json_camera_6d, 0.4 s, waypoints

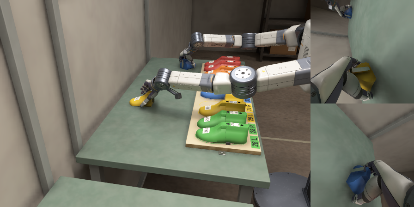R 213 -254 1785, 26 72 64, -71 -30 63, 83, tips 15 -2 124, 22 95 126, 4 96 126, -12 97 122, -27 94 107. L -53 -16 1328, -61 64 46, -18 45 -87, 82, tips 16 2 124, 21 -95 126, 4 -96 125, -12 -96 122, -28 -96 106. Base. Camera 585, -2 -89 -45
{"right": {"position": [0.213, -0.254, 1.785], "rotation": [-0.649, 0.621, -0.438, -0.714, -0.299, 0.633], "gripper": 0.083, "thumb": [0.015, -0.002, 0.124], "index": [0.022, 0.095, 0.126], "middle": [0.004, 0.096, 0.126], "ring": [-0.012, 0.097, 0.122], "little": [-0.027, 0.094, 0.107]}, "left": {"position": [-0.053, -0.016, 1.328], "rotation": [0.768, 0.620, 0.158, -0.183, 0.450, -0.874], "gripper": 0.082, "thumb": [0.016, 0.002, 0.124], "index": [0.021, -0.095, 0.126], "middle": [0.004, -0.096, 0.125], "ring": [-0.012, -0.096, 0.122], "little": [-0.028, -0.096, 0.106]}, "base": [0.000, 0.000, 0.000]}

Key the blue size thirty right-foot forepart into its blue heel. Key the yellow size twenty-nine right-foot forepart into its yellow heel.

{"right": {"position": [0.214, -0.255, 1.784], "rotation": [-0.653, 0.617, -0.438, -0.714, -0.311, 0.627], "gripper": 0.056, "thumb": [0.015, 0.011, 0.124], "index": [0.021, 0.085, 0.126], "middle": [0.004, 0.085, 0.125], "ring": [-0.012, 0.084, 0.122], "little": [-0.027, 0.084, 0.110]}, "left": {"position": [-0.053, -0.016, 1.327], "rotation": [0.771, 0.619, 0.153, -0.189, 0.451, -0.872], "gripper": 0.054, "thumb": [0.015, -0.009, 0.124], "index": [0.021, -0.086, 0.126], "middle": [0.004, -0.084, 0.125], "ring": [-0.012, -0.083, 0.122], "little": [-0.028, -0.084, 0.109]}, "base": [0.000, 0.000, 0.000]}
